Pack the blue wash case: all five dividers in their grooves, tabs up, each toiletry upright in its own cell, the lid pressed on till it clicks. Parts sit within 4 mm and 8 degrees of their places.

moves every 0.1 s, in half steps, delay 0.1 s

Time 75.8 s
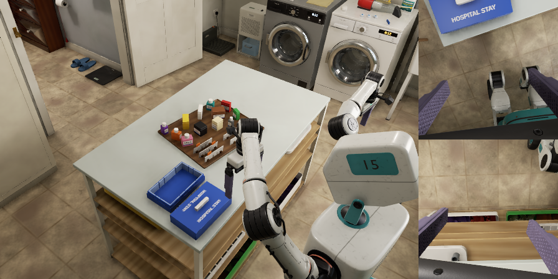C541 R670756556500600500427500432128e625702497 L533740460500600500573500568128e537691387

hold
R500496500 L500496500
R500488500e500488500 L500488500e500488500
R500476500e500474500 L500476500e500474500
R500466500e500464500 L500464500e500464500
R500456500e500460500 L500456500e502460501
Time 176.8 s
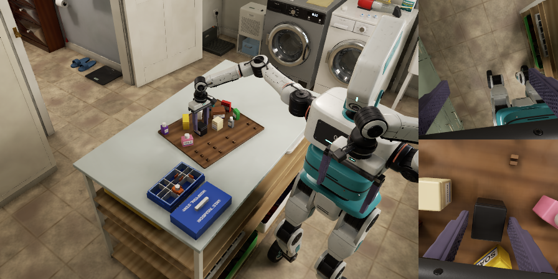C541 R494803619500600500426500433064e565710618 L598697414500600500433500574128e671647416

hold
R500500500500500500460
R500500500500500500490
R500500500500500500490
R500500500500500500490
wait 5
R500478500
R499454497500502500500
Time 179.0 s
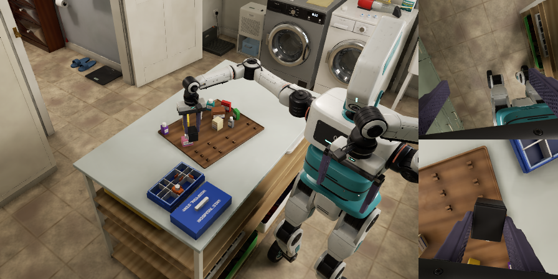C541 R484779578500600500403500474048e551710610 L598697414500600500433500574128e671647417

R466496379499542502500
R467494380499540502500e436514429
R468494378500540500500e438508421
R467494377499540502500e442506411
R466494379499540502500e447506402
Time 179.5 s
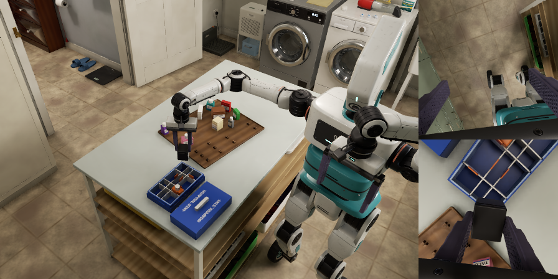C541 R475778544501600500401501514048e533714590 L598697414500600500433500574128e671647416

R467494380499540502500e454502398
R467496377499540502500
R466500382501540503500
R472524399501534503500
R479550422499526502500
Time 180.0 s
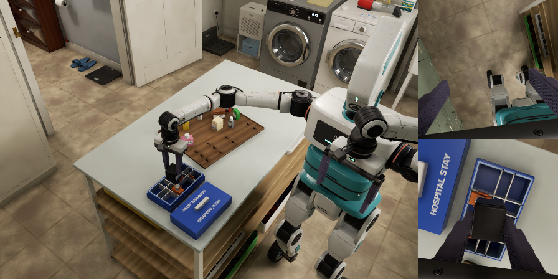C541 R466777510501600500414501550048e521715559 L598697414500600500433500574128e671647417

R487556459499514502500
R494548487
R497526501
R499508502
hold
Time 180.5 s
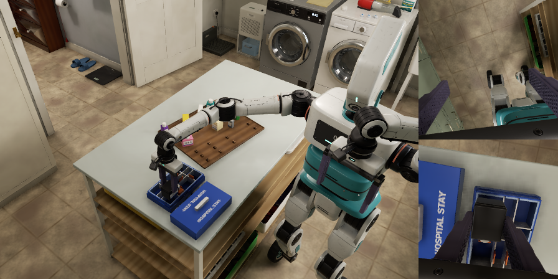C541 R463789499500600500420500560048e521719546 L597697414500600500433500574128e671647417

hold
R500502500
R500508500
R500510500500502500500
R500510500
R500510500
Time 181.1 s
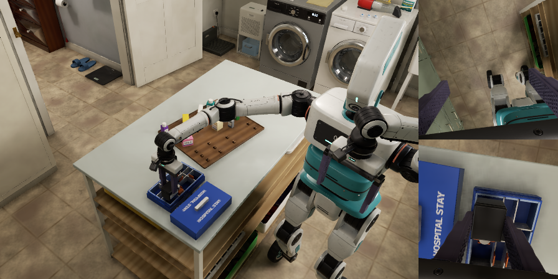C541 R463790499500600500421500561048e521720546 L598697414500600500433500574128e671647416

R500512500
R502512501
R502510501
R499510502
R498510499
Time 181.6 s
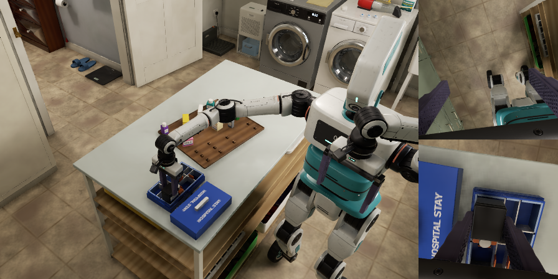C541 R463793499500600500421500561048e521721546 L598697414500600500433500574128e671647416

R500510500
R500510500
R500512500
R500512500
R500510500
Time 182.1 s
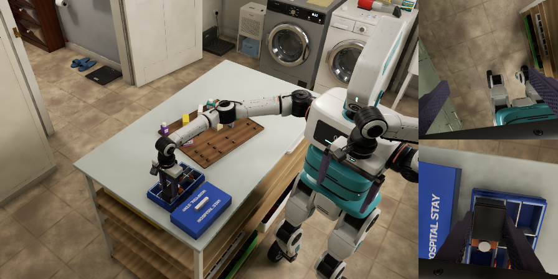C541 R463796499500600500421500561048e521722545 L598697414500600500433500574128e671647416

R500510500
R500510500
R500510500
R501510498
R501510498
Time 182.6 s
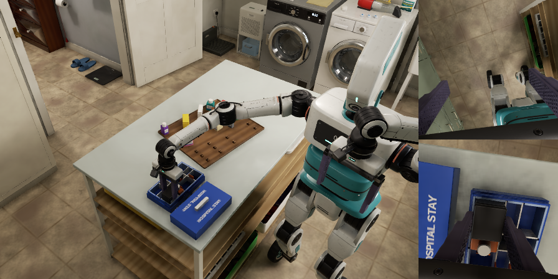C541 R463799499500600500421500561048e521724545 L598697414500600500433500574128e671647416

R500510500
R499512502
R500512500
R500510500
R500508500500500500510
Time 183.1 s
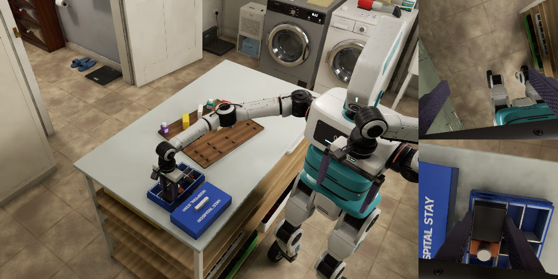C541 R463802499500600500421500561048e522725544 L598697414500600500433500574128e671647416

R500504500500500500508
hold
hold
hold
hold
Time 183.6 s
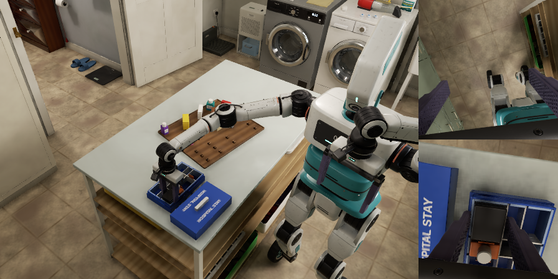C541 R463803499500600500421500561056e522726544 L598697414500600500433500574128e671647416

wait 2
R499478502
R500456507
R503442534499506502500
R507444565497512501531
R508464596497516501500
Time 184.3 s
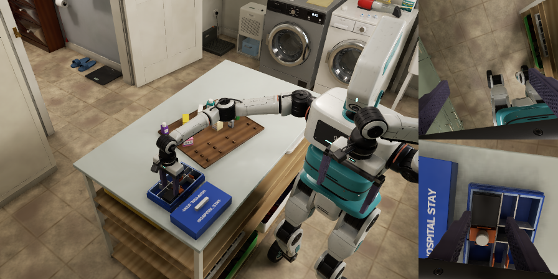C541 R463794504499600500423499563056e521722550 L598697413500600500433500574128e671647416

R510490616497520501500
R512504624496522502500
R513504622496522502500
R513502622497522501500
R512502624499522502500
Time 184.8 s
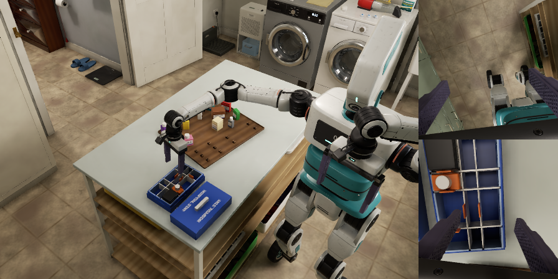C541 R466791536496600497437500577087e528719580 L598697414500600500433500574128e671647416

R510502623498522503500
R510502623498522503500
R512502624498522503500
R512502624499522502500
R509502625499522502500
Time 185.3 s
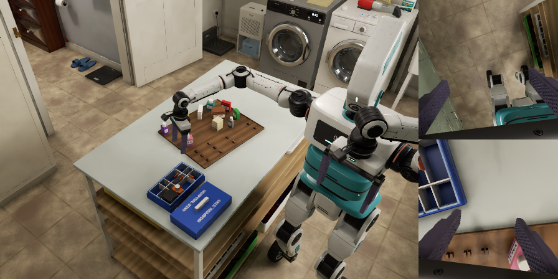C541 R469792571492600496455500589087e541713601 L598697414500600500433500574128e671647416

R509502625498524503500
R512502624498524503500
R512502624500522504500e533490527
R509502625500522504500
R510502623500522504500
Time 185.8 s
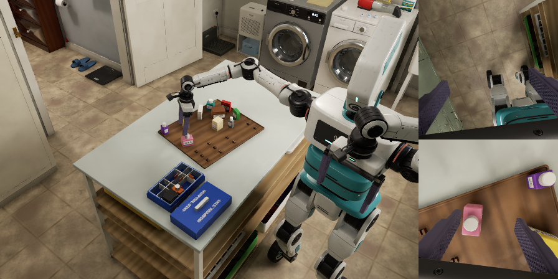C541 R471792605488599496475501597087e552708610 L598697414500600500433500574128e671647416

R511504617501520503500
R510502604501518503500
R505500578501514503500
R503500553502510504500
R502500527
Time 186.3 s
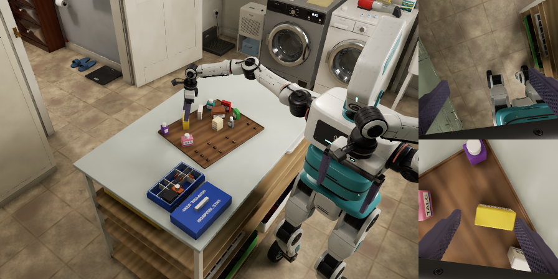C541 R474793633485599498492501600087e554708611 L598697414500600500433500574128e671647416

R502500508
hold
hold
R498512499
R498526499
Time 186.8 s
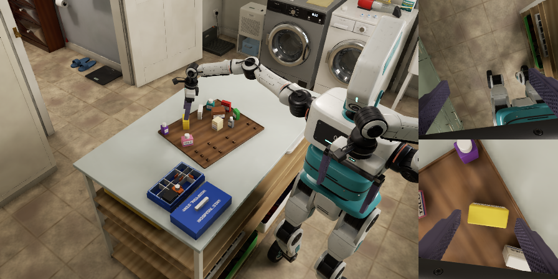C541 R474793635484599499493500600087e554708612 L598697414500600500433500574128e671647416

R498534499
R500536500
R500532500
R500526500
R500516500
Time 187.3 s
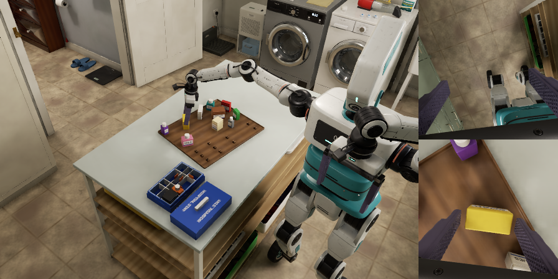C541 R474802634484599499493500600087e551710610 L598697414500600500433500574128e671647416

hold
R500500500
R500498500498500499460
R500500500498500499460
R500500500500500500460
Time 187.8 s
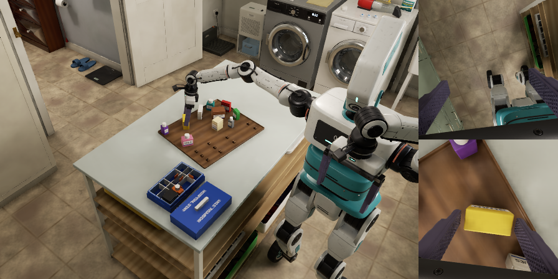C541 R474803634484599498493501600087e550711609 L598697414500600500433500574128e671647416

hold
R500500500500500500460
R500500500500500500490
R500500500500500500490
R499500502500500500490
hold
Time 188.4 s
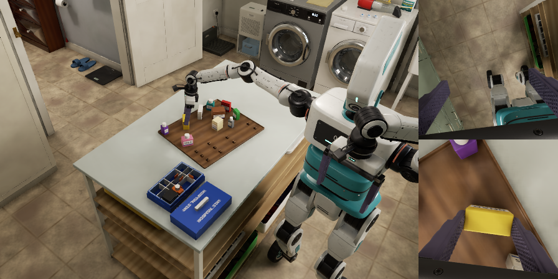C541 R474803635484599498493500600072e550711609 L598697414500600500433500574128e671647416

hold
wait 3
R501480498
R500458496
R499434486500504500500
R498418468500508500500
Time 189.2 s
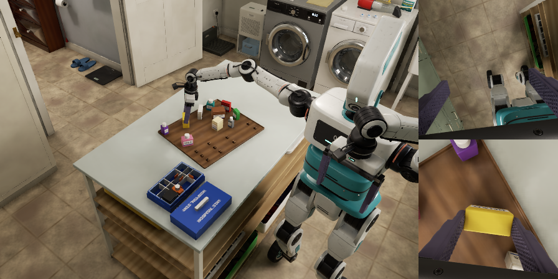C541 R474799634484599499493500600072e551710610 L597697414500600500433500574128e671647417

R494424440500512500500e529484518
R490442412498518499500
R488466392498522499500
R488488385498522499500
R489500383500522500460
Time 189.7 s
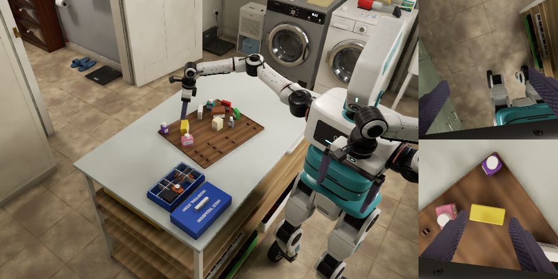C541 R472781615484599501507500600062e557705613 L598697414500600500433500574128e671647417

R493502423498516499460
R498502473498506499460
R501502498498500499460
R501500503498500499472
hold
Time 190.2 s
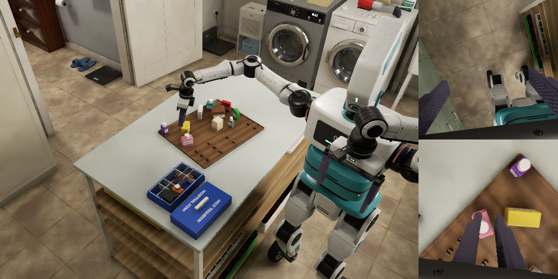C541 R470781599485599503518500598022e554706611 L598697414500600500433500574128e671647417

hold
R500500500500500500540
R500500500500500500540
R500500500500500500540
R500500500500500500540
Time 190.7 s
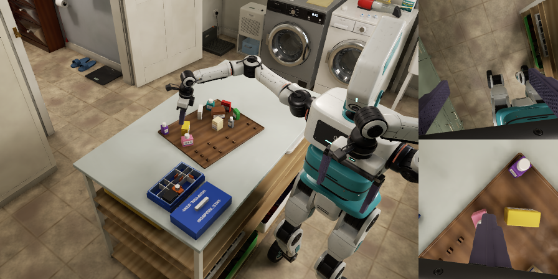C541 R470781599485599503518500598006e554706611 L598697414500600500433500574128e671647417

R500500500500500500540
R500500500500500500540
R500500500500500500536
hold
hold
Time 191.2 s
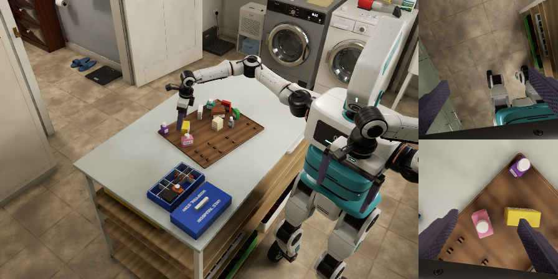C541 R470781599485599503518500598104e554706611 L598697414500600500433500574128e671647417

hold
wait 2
R503508514499498497484
R507516527499498495500
R508528545499496490500
R511536556498494487500
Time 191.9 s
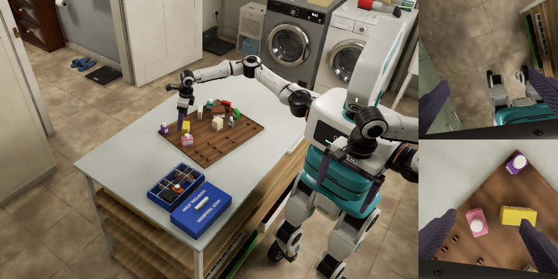C541 R471784603488599502517500599103e553706611 L598697414500600500433500574128e671647417

R512538561498494487500
R512534558498496487500
R510526546499496490500
R506518529501496494500
R504510516
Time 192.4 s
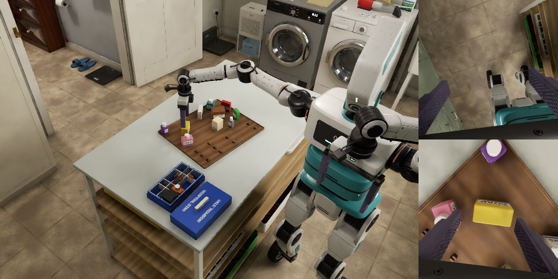C541 R474793618499600499512501599087e548710607 L597697414500600500433500574128e671647417

hold
hold
hold
R498520499500502500500
R498540499
R500548500
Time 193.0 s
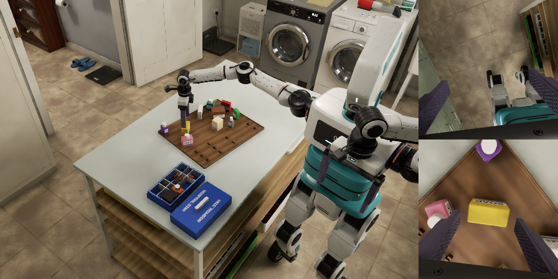C541 R474795619500600500512500599087e546711606 L598697414500600500433500574128e671647417

R500542500
R500524500
hold
hold
R500500500500500500460
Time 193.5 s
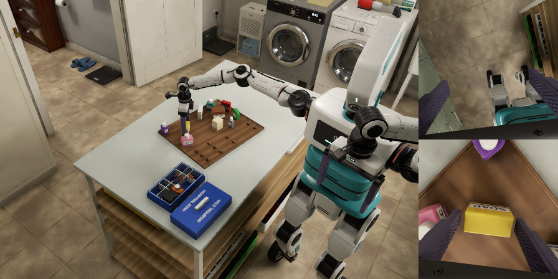C541 R474804619500600500512500599087e544713604 L598697414500600500433500574128e671647417

R500500500500500500460
R500500500500500500460
R500500500500500500460
R500500500500500500490
R500500500500500500490
R500500500500500500490
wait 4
R500480500
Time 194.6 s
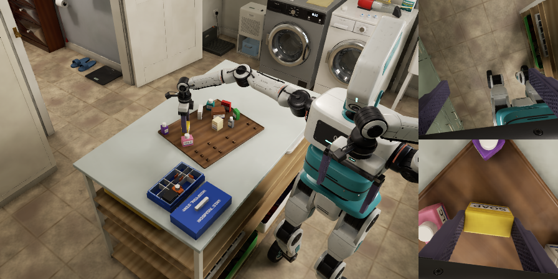C541 R474804619500600500512500599072e544713604 L598697414500600500433500574128e671647417

R498456499
R499428497
R500410488500502500500
R495414457498508499500
R492432425498512499500
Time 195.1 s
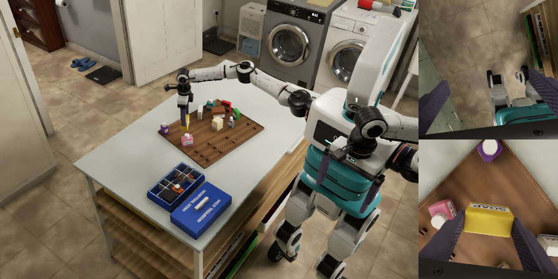C541 R474789618499600500513500599072e548710607 L598697414500600500433500574128e671647417

R488464399501516498500
R486490384500520500500
R484502379498522499500
R486504380498520499500
R484504379498520499500
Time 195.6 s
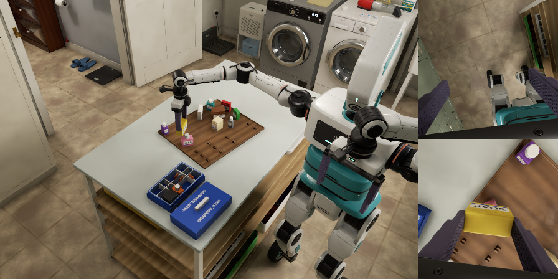C541 R471780591500600500529500596072e544711604 L598697414500600500433500574128e671647417

R483504380500520500500
R485504381499520502500
R485504381499520502500e459512447
R485502381498520499500e458512435
R484502383498520499500
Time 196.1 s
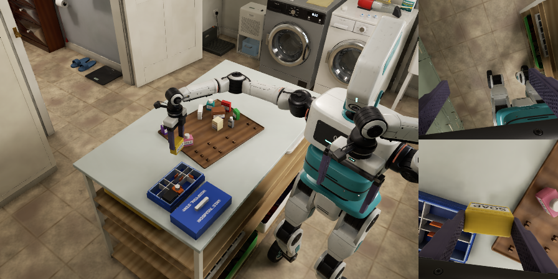C541 R467781557500600500547500588072e534717591 L598697414500600500433500574128e671647417

R488516397500520500500
R489526414499516502500
R494534448499508502500
R498536480
R498524496
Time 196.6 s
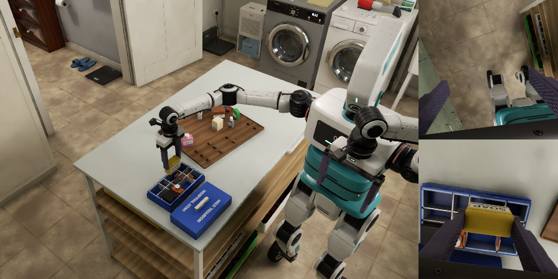C541 R464786532500600500560500580072e526721574 L598697413500600500433500574128e671647417

R500508500
hold
R500498500500502500500
hold
R500500500
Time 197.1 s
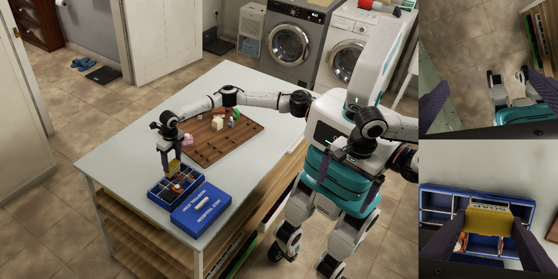C541 R463789532500600500561500580072e526722574 L598697414500600500433500574128e671648417

hold
R500504500
R500508500
R502512501
R502512501
R500510500
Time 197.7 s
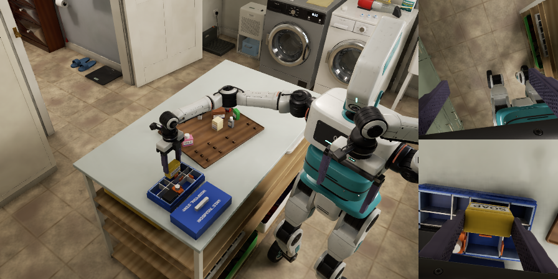C541 R463791532500600500561500579072e526723574 L598697414500600500433500574128e671648417

R500510500
R500510500
R500510500
R500512500
R500512500
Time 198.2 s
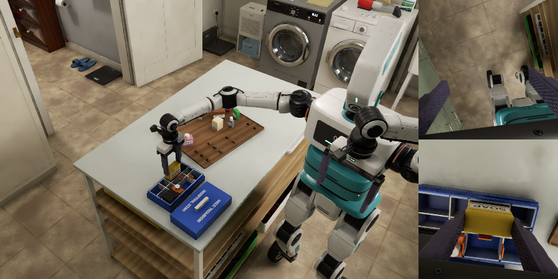C541 R463794532500600500561500579072e526724574 L598697414500600500433500574128e671648417

R500510500
R500510500
R500510500
R500510500
R499510502
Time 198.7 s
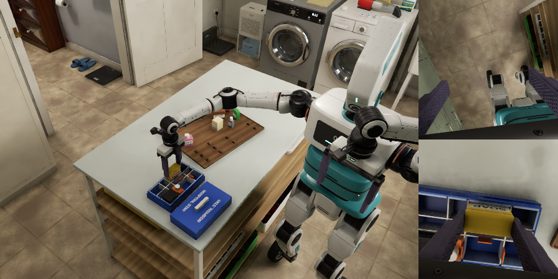C541 R463797532500600500561500579072e526725574 L598697414500600500433500574128e671648417

R499510502
R500510500
R500510500
R500510500
R500512500
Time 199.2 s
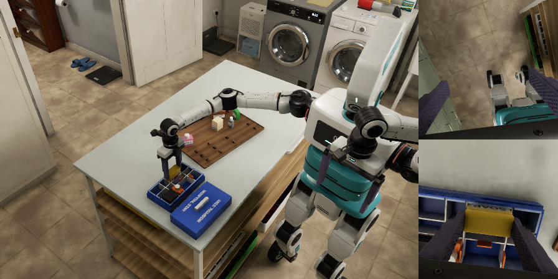C541 R463800532500600500561500579072e526726573 L598697414500600500433500574128e671648417

R501512498
R501510498
R500510500
R500510500500500500510
R500506500500500500508
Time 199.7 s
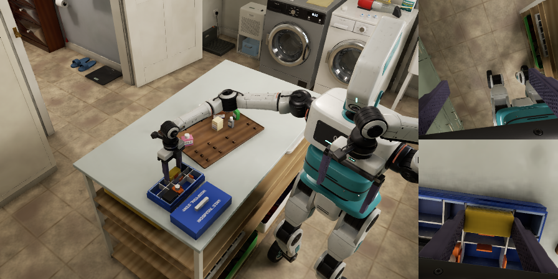C541 R463803532500600500561500579072e526727573 L598697414500600500433500574128e671648417

hold
hold
hold
hold
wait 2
R500480500
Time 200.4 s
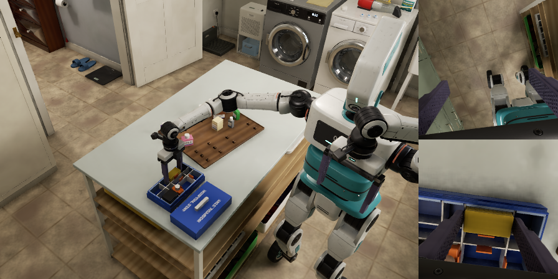C541 R463804532500600500561500579080e526727573 L598697414500600500433500574128e671648417

R501460503
R509442517
R521438538500500500483
R539460568500502500500
R552490592501504498500
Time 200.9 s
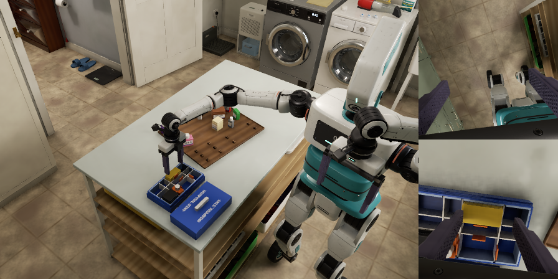C541 R466793536499600500561501579080e528723579 L598697413500600500433500574128e671648417

R557502602
R557504602499502497500
R557502602498504499500
R557502602
R559504603501504498500
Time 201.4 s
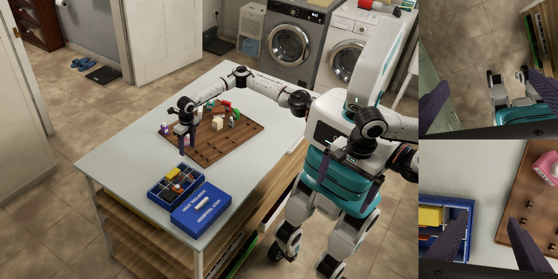C541 R481792563499600500563501577063e544712603 L598697414500600500433500574128e671648417

R557504602e568454546
R557502602499502497500e570460540
R557502602498504499500e571460533
R557502602e570464528
R557502602501502498500e564472522
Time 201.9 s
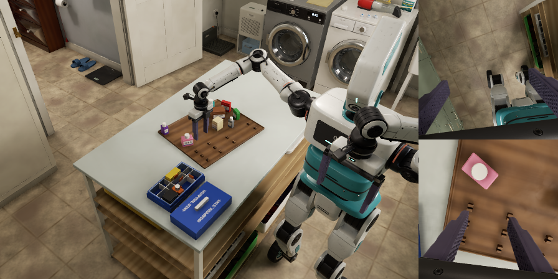C541 R497793592499600499566501575063e563699616 L598697414500600500433500574128e671647417

R557502602501504498500e560478517
R556504601e559484515
R553502595500504500500e551490512
R545502583e541494509
R534502563e529498506
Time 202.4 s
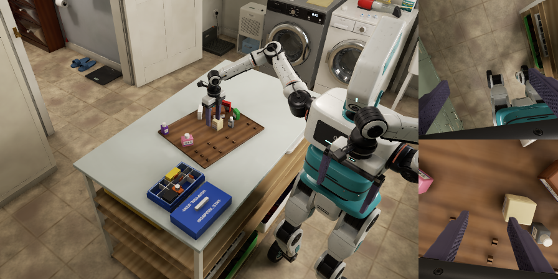C541 R512793620500600499568501573063e580694621 L598697414500600500433500574128e671647417

R523500539e517500503
R511500521503502499500e506500501
R503500507
hold
hold
